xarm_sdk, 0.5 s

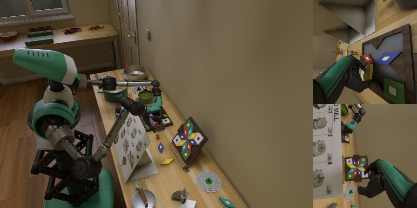R 542 -307 316, 37 -26 -89, 57 82 0, 28, tips 15 17 125, 15 77 126, 6 44 74, -10 40 66, -21 39 59. L 642 99 50, 43 -18 -89, 57 82 11, 17, tips 15 -25 124, 16 -69 125, 6 -45 63, -10 -43 56, -22 -42 51. Base. Camera 400 -1152 1073, 13 80 -59, 98 -18 -2
right.set_servo_cartesian([541.7, -307.0, 315.7, 179.8, 26.9, 144.9])
right.set_gripper_position(248)
right.move_thumb(14.8, 17.2, 124.5)
right.move_index(14.9, 76.8, 125.6)
right.move_middle(6.4, 43.5, 73.9)
right.move_ring(-9.8, 40.1, 65.9)
right.move_little(-21.0, 38.6, 59.1)
left.set_servo_cartesian([642.4, 99.5, 49.7, 172.9, 26.9, 141.9])
left.set_gripper_position(151)
left.move_thumb(15.4, -24.6, 124.4)
left.move_index(15.6, -68.5, 125.1)
left.move_middle(6.4, -44.6, 63.1)
left.move_ring(-10.1, -43.3, 55.8)
left.move_little(-22.1, -41.5, 50.8)
base.move(0.0, 0.0, 0.0)

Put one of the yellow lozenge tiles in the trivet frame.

right.set_servo_cartesian([541.6, -306.7, 315.8, 179.8, 26.9, 144.9])
right.set_gripper_position(249)
right.move_thumb(14.9, 16.9, 124.5)
right.move_index(14.9, 77.0, 125.6)
right.move_middle(6.4, 43.9, 73.6)
right.move_ring(-9.9, 40.2, 65.8)
right.move_little(-21.5, 38.8, 58.8)
left.set_servo_cartesian([642.3, 97.9, 33.7, 172.9, 26.9, 141.9])
left.set_gripper_position(16)
left.move_thumb(16.4, -39.4, 120.3)
left.move_index(17.3, -53.9, 121.3)
left.move_middle(6.4, -44.7, 63.0)
left.move_ring(-10.3, -43.5, 55.7)
left.move_little(-21.7, -41.5, 50.7)
base.move(0.0, -0.1, 0.0)
